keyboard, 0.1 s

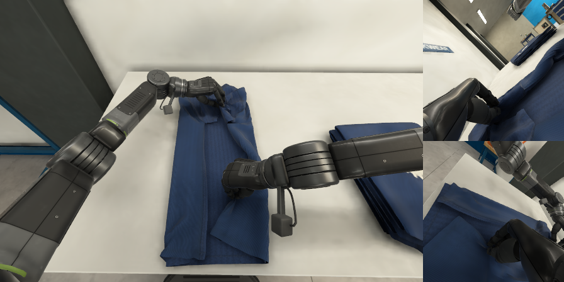R 63 448 173, 2 100 0, -92 2 40, 0, tips 15 41 125, 21 52 126, 2 48 126, -13 47 122, -28 49 109. L 32 417 501, 61 78 15, -79 61 0, 0, tips 16 -38 125, 21 -51 126, 7 -49 126, -12 -47 122, -28 -49 110. Base. Head 0 43. Camera 468, 0 79 62, 100 0 0

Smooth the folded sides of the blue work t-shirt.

R> r3
